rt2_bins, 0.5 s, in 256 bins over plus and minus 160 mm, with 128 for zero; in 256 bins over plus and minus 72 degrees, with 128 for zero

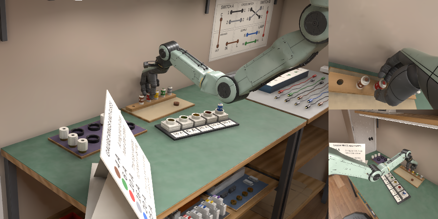R 792 -230 60, 0 0 -100, 84 -55 0, 29, tips 19 32 149, 31 80 150, 8 80 150, -13 49 79. Base. Camera -130 1282 723, 45 -81 -38, -86 -51 8

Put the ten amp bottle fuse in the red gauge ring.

0 128 128 128 128 128 128 217 128 133 128 128 124 128 128 123 128 128 128 128 128 128 128
